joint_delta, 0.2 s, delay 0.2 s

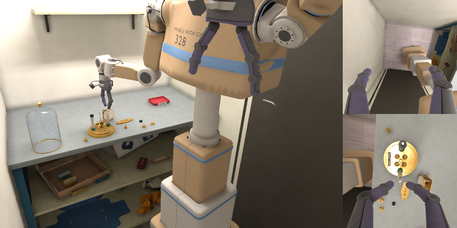R joints -1 7 59 95 26 -102 6, 138 -583 948, 0 0 -100, -3 -100 0, 26, tips 0 -22 146, 0 21 146. L joints 149 37 -123 109 -84 44 -119, 332 308 1368, 0 0 -100, 0 -100 0, 126, tips 0 75 146, 0 -74 147. Torso joints 733. Base. Camera 706 600 1507, -59 -68 -43, -76 64 4

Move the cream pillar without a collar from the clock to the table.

R533487534415489588472499t500500500i500499500 L500500500499500500500500 B500500500
